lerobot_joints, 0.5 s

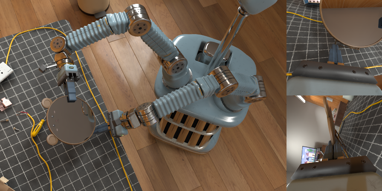R joints 43 10 -10 84 -104 -84 -48, 499 -500 142, 82 57 -8, 21 -43 -88, 7. L joints -60 57 -21 61 42 21 143, 557 -380 56, 47 -76 -46, -82 -56 9, 0. Torso joints 248. Camera 880 -162 1236, -41 -8 -91, -35 93 8
{"right_j1.pos": 43.0, "right_j2.pos": 9.6, "right_j3.pos": -10.3, "right_j4.pos": 84.4, "right_j5.pos": -103.8, "right_j6.pos": -84.1, "right_j7.pos": -47.7, "right_grip.pos": 8, "left_j1.pos": -59.9, "left_j2.pos": 56.9, "left_j3.pos": -21.4, "left_j4.pos": 61.1, "left_j5.pos": 42.4, "left_j6.pos": 20.7, "left_j7.pos": 142.7, "left_grip.pos": 0, "t1.pos": 248.0}

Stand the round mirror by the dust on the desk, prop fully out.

{"right_j1.pos": 43.0, "right_j2.pos": 9.5, "right_j3.pos": -10.2, "right_j4.pos": 84.8, "right_j5.pos": -103.6, "right_j6.pos": -84.2, "right_j7.pos": -47.9, "right_grip.pos": 0, "left_j1.pos": -58.9, "left_j2.pos": 65.0, "left_j3.pos": -23.6, "left_j4.pos": 50.0, "left_j5.pos": 42.2, "left_j6.pos": 23.5, "left_j7.pos": 146.6, "left_grip.pos": 0, "t1.pos": 248.1}
